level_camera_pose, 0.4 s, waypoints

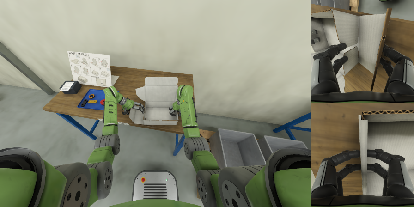R 163 694 434, -6 100 0, -100 -6 2, 4, tips 18 -9 129, 18 11 130, -18 12 130, -18 -9 130. L -132 678 444, 57 82 -1, -82 57 1, 78, tips 19 49 146, 18 -45 147, -18 -45 146, -18 49 146. Base. Head 0 52. Camera 729, 0 79 61, 100 0 0
R541673358494600500400494502004t500500500i500500500m500500500r500500500 L467669361557582499418557501078t500500500i500500500m500500500r500500500 B500500500 E500500

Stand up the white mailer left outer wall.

R539674358500600500400500502000t500513491i499478484m500476483r499523482 L472664361557582499418557501087t499503500i500494500m500494500r500503501
